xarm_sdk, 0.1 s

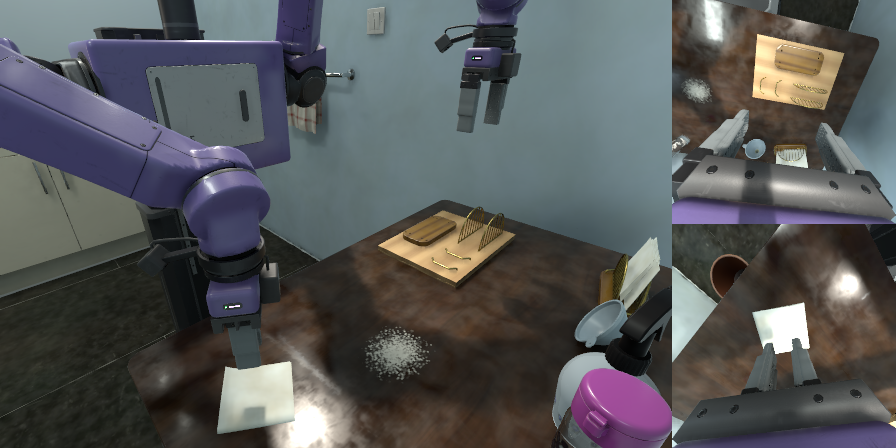R 449 -148 86, 0 0 -100, -84 55 0, 24. L 458 367 299, 0 0 -100, 0 100 0, 94. Base. Camera 757 -278 419, -66 60 -45, 68 73 -1
right.set_servo_cartesian([449.1, -147.7, 86.4, 179.8, -0.2, -123.3])
right.set_gripper_position(219)
left.set_servo_cartesian([457.7, 367.2, 298.8, 180.0, 0.0, -180.0])
left.set_gripper_position(850)
base.move(0.0, 0.0, 0.0)

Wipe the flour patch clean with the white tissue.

right.set_servo_cartesian([451.2, -149.4, 39.6, 180.3, 0.1, -123.3])
left.set_servo_cartesian([457.9, 367.2, 298.5, 180.0, 0.0, -180.0])
